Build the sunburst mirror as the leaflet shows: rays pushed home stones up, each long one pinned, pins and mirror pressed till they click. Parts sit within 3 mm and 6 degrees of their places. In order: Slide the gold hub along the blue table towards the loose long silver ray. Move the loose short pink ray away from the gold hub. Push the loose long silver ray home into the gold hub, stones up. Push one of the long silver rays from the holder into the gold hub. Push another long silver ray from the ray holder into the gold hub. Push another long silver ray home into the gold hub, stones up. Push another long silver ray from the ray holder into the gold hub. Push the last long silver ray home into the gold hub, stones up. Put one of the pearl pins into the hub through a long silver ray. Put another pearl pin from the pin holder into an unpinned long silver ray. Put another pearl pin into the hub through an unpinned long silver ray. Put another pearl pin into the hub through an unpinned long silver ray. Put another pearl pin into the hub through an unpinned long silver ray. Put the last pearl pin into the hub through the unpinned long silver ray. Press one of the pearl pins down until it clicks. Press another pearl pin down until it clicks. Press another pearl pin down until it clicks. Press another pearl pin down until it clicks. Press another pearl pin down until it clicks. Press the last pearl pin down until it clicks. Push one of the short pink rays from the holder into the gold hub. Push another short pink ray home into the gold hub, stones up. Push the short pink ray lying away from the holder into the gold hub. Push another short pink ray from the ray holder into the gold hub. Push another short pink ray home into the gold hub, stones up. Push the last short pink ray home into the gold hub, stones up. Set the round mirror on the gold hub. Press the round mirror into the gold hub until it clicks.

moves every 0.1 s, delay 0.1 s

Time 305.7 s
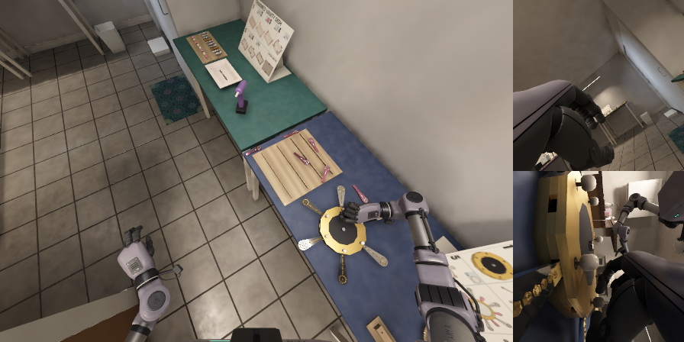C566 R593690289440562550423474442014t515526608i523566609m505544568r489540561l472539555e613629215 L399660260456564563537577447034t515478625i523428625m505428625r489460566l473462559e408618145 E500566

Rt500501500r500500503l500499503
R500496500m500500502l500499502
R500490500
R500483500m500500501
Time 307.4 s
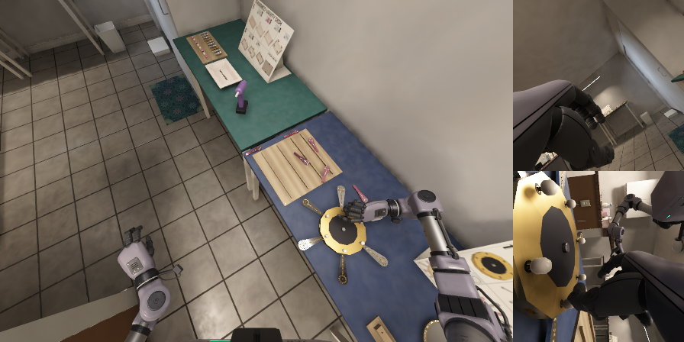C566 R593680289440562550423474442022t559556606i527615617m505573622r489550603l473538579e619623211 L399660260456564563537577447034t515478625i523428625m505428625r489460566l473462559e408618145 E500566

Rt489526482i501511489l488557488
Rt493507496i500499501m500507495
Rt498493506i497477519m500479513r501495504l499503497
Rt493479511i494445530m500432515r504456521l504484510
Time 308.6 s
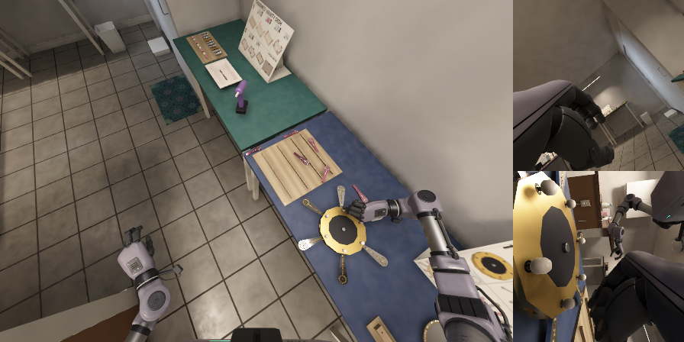C566 R593680289440562550423474442000t523545583i520548625m505543576r489540569l473537563e619623211 L399660260456564563537577447034t515478625i523428625m505428625r489460566l473462559e408618145 E500566

R491499518491512497500
R485498528486520497500
R482498533483524498500t500500499
R482498535482525499500
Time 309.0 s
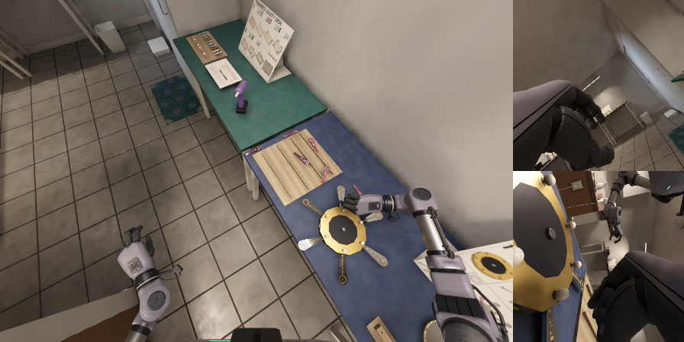C566 R590679297452571551413470461000t521544581i520548625m505544574r489540566l473537559e618624211 L399660260456564563537577447034t515478625i523428625m505428625r489460566l473462559e408618145 E500566

R481497537482526500500
R481497537482526502500
R482498538482526504500
R482498539482527506500
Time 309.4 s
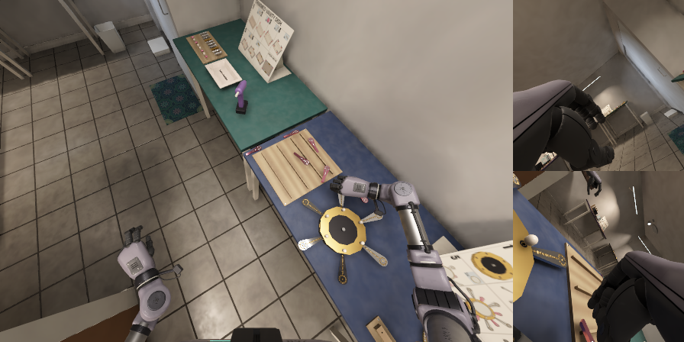C566 R582679312469584544407464505000t521544580i520548625m505544574r489540566l473537559e610631214 L399660260456564563537577447034t515478625i523428625m505428625r489460566l473462559e408618145 E500566

R482498540483528508500
R482499539484527509500
R485499534486524509500
R490499524491517507500
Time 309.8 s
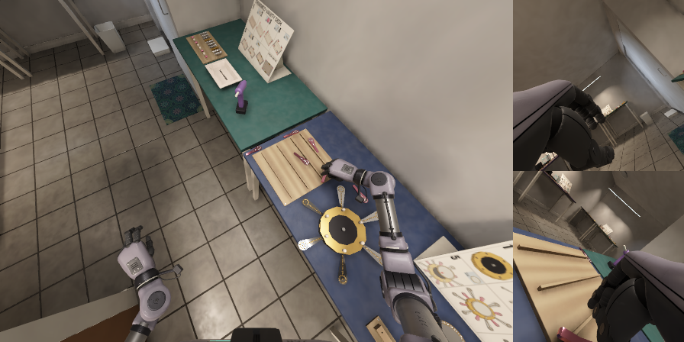C566 R575678329474591531423461550000t521544580i520548625m505544574r489540566l473537559e596639224 L399660260456564563537577447034t515478625i523428625m505428625r489460566l473462559e408618145 E500566

R495500513495509504500
R498500505498504501500
hold
R500501499
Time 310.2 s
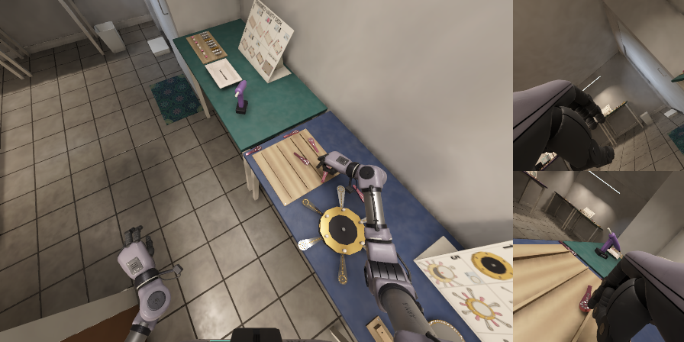C566 R572678336472592527435461565000t521544580i520548625m505544574r489540566l473537559e590641229 L399660260456564563537577447034t515478625i523428625m505428625r489460566l473462559e408618145 E500566

hold
hold
B499500499
B493501489
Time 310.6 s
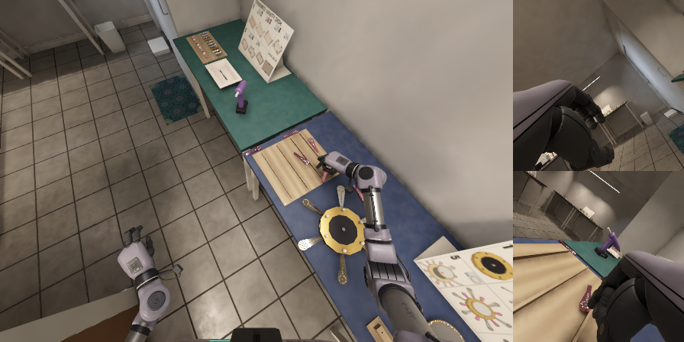C566 R572678335473592527435461566000t521544580i520548625m505544574r489540566l473537559e590641228 L399660260456564563537577447034t515478625i523428625m505428625r489460566l473462559e408618145 E500566

B482504473
B470508456
B462510444
B460510440
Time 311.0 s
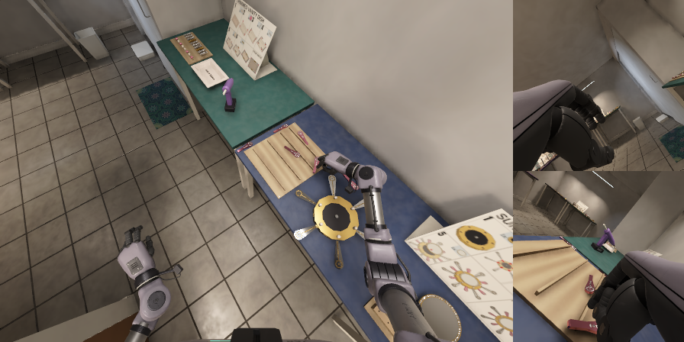C566 R574679333473592527435461566000t521544580i520548625m505544574r489540566l473537559e591642230 L400661259456564563536577447034t515478625i523428625m505428625r489460566l473462559e410618144 E500566

B462510444
B470508455
B481505471
B493502488
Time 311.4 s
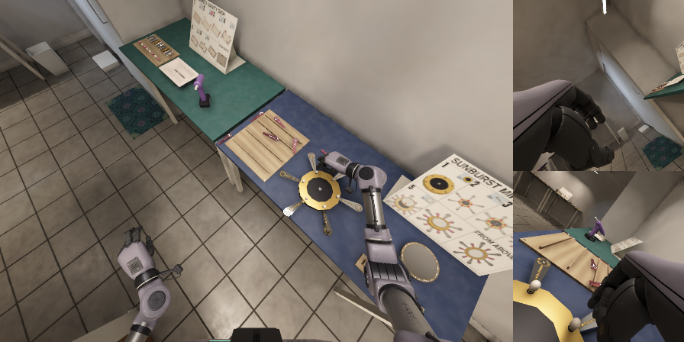C566 R574679334473592527436461566000t521544580i520548625m505544574r489540566l473537559e591642230 L400661261456564563536577447034t515478625i523428625m505428625r489460566l473462559e409619146 E500566

hold
hold
hold
hold
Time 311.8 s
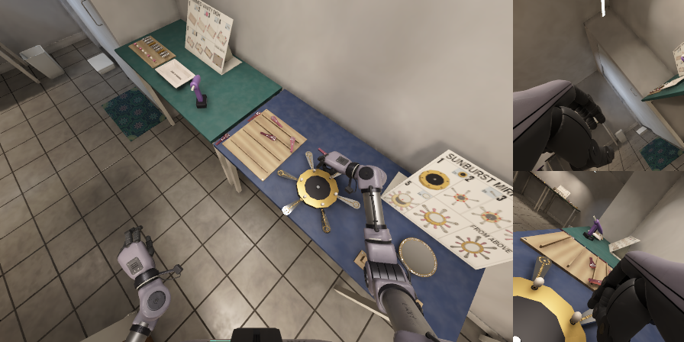C566 R575679336472592527435461565000t521544580i520548625m505544574r489540566l473537559e593642229 L402661260456564563537577448034t515478625i523428625m505428625r489460566l473462559e411619145 E500566

hold
hold
R500502500
R501504500
R501506500
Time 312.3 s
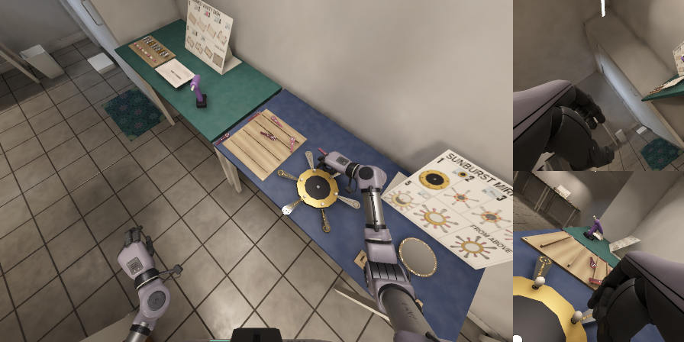C566 R575679336473592527435461565000t521544580i520548625m505544574r489540566l473537559e593642229 L402661260456564563537577447034t515478625i523428625m505428625r489460566l473462559e411619145 E500566

R501507500
R501510500
R501512499
R500511498
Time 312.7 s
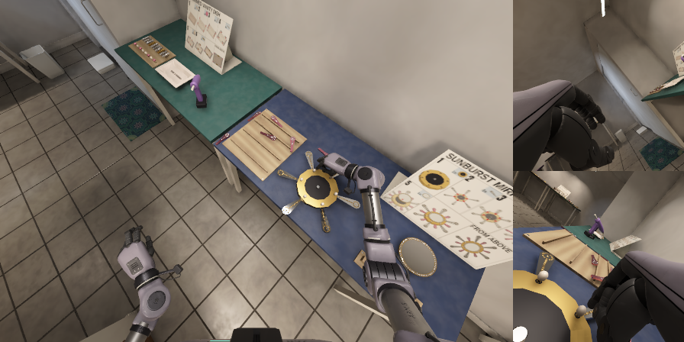C566 R575683336473592527435461565000t521544580i520548625m505544574r489540566l473537559e592642230 L402661260456564563537577447034t515478625i523428625m505428625r489460566l473462559e411619145 E500566

R499510497
R499510497
R499514495
R499515495i500498499
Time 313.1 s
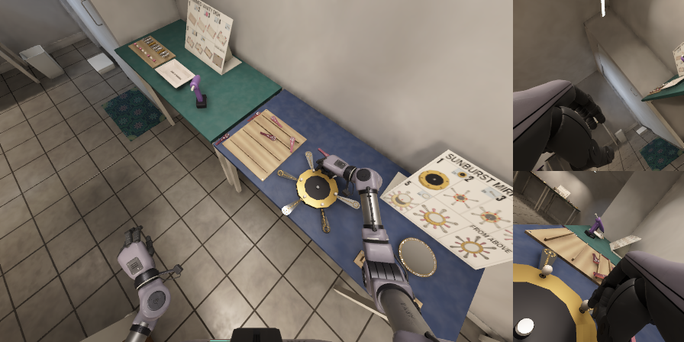C566 R575686335472592528435461565000t521544580i521549625m505544574r489540566l473537559e592643229 L402661260456564563537577448034t515478625i523428625m505428625r489460566l473462559e411619145 E500566

R499516494
Ri500497499
R498517494i499494498
hold
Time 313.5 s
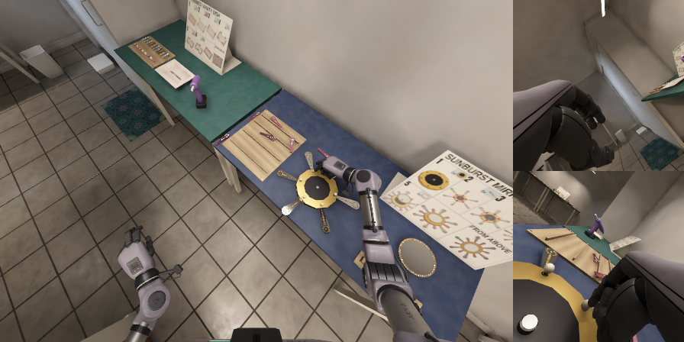C567 R578690330472591529436460566000t521544580i521550626m505544574r489540566l473537559e593646223 L404665258457564564536577447034t515478625i523428625m505428625r489460566l473462559e411623143 E500566

R498516495i500495498
R498515495
R499509496
R500503498
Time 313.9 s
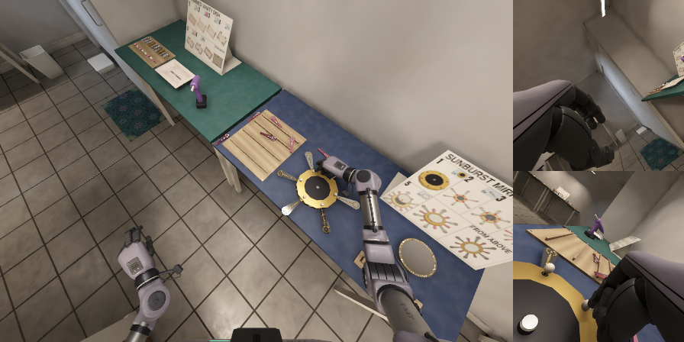C566 R575687335471591529435459565000t521544580i520548625m505544574r489540566l473537559e592643228 L402661260456564563537577448034t515478625i523428625m505428625r489460566l473462559e411619145 E500566

R500495500
R500488502
R500485503
R500489502i500501501
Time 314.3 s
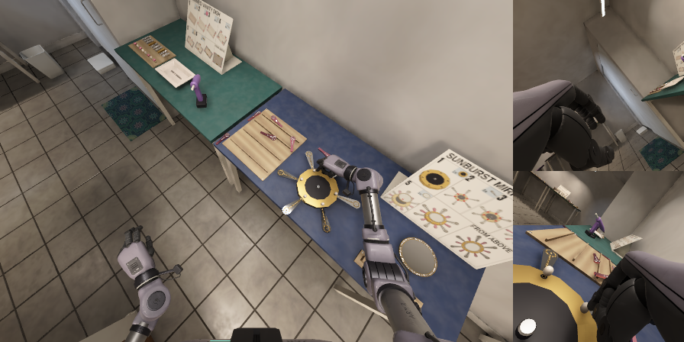C566 R575684335472592527435461565000t521544580i520545623m505544574r489540566l473537559e592642229 L402661260456564563537577447034t515478625i523428625m505428625r489460566l473462559e411619145 E500566

R500495500
Ri500502501
Ri500502501
hold
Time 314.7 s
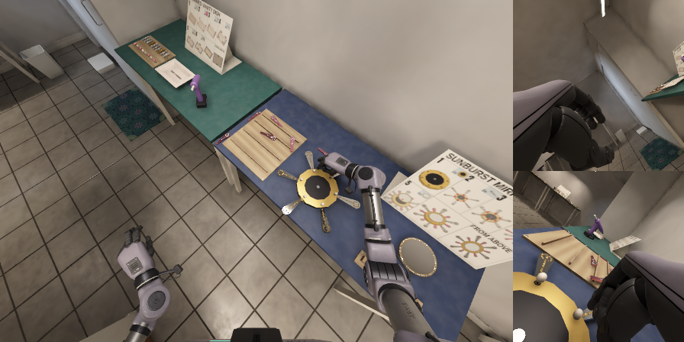C566 R575681336473592527435461565000t521544580i520546624m505544574r489540566l473537559e593642229 L402661260456564563537577447034t515478625i523428625m505428625r489460566l473462559e411619145 E500566

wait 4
R499501501
hold
R500500500
hold
